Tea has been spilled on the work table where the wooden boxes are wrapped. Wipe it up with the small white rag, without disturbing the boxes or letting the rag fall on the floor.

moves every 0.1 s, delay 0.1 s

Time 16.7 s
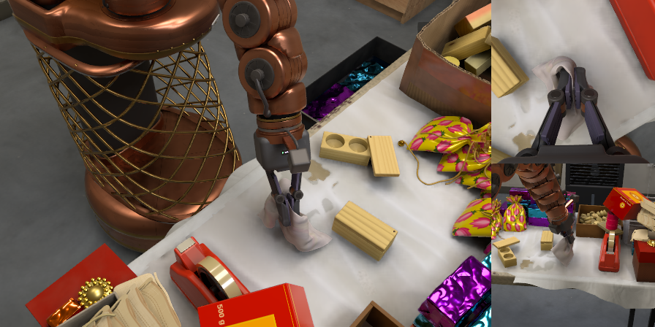C550 R518645345513586451403500475002e483551412

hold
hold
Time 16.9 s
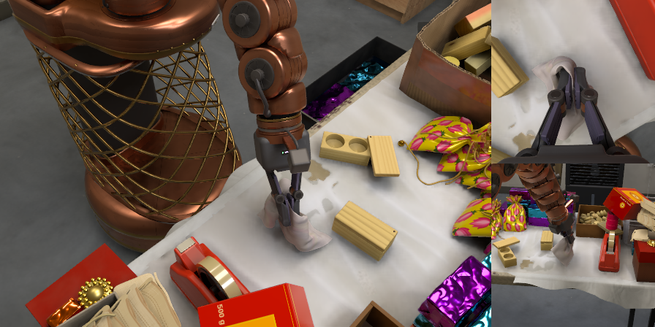C550 R518645345513586451403500475002e483551412

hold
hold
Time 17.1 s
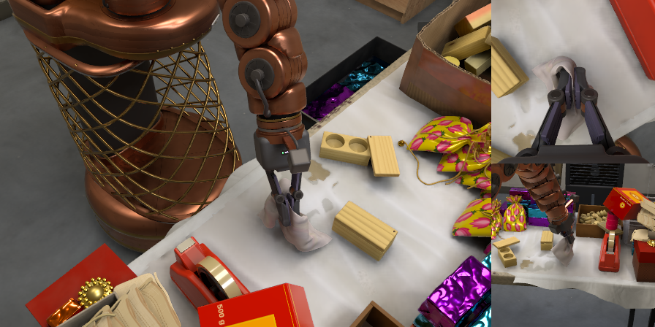C550 R518645345513586451403500475002e483551412

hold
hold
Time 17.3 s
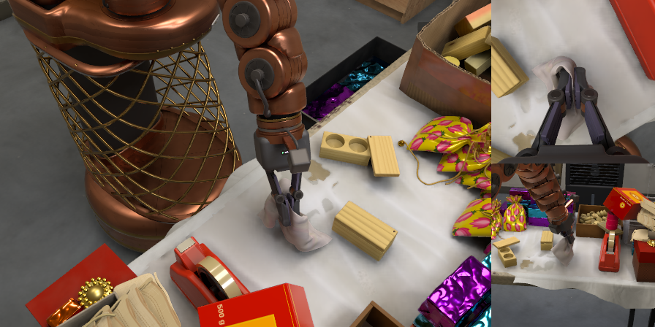C550 R518645345513586451403500475002e483551412

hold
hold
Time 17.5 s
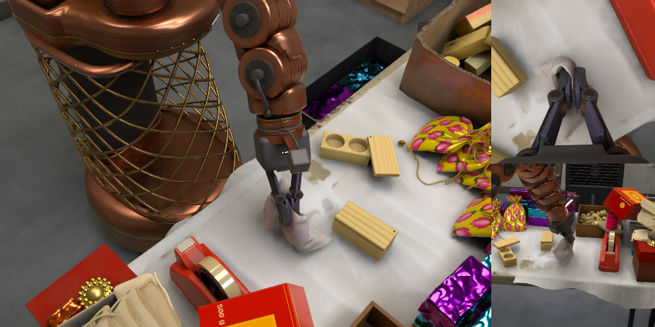C550 R518645345513586451403500475002e483551412

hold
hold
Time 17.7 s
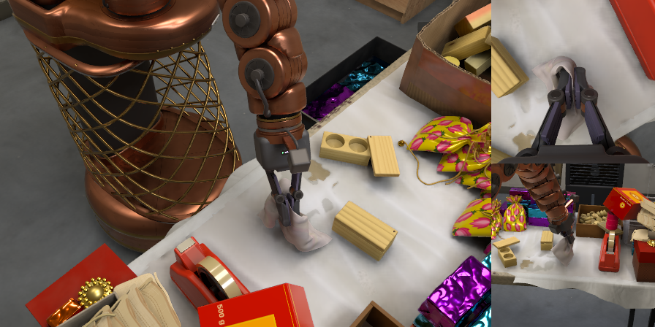C550 R518645345513586451403500475002e483551412

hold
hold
